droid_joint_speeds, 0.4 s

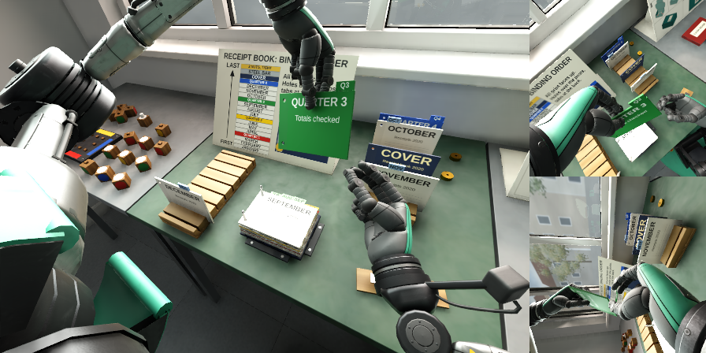R joints 80 27 -109 119 -47 -63 -124, 444 134 956, 28 85 44, 91 -9 -40, 20, tips 14 30 124, 24 64 125, 7 64 126, -10 40 66, -22 39 59. L joints 103 63 -69 100 97 -94 39, 492 242 1035, -41 -19 -89, -91 11 40, 0, tips 15 -42 124, 24 -54 125, 7 -54 125, -10 -43 56, -22 -41 51. Torso joints 191. Base. Head 38 36. Camera 152 54 1240, 52 50 -69, 60 -79 -12

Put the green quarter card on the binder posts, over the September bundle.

[0.03, -0.14, 0.12, 0.00, 0.31, -0.09, -0.20, 0.81, 0.000, 0.000, 0.000, 0.000, 0.000, 0.000, 0.000, -0.003, 0.000, 0.000, 0.000, 0.000, 0.000, 0.000, 0.000, 0.00, 0.00, 0.00, 0.00, 0.00, 0.00, 0.00, 1.00, 0.000, 0.000, 0.000, 0.000, 0.000, 0.000, 0.000, 0.000, 0.000, 0.000, 0.000, 0.000, 0.000, 0.000, 0.000, 0.000, 0.000, 0.000, 0.000, 0.00, 0.00]
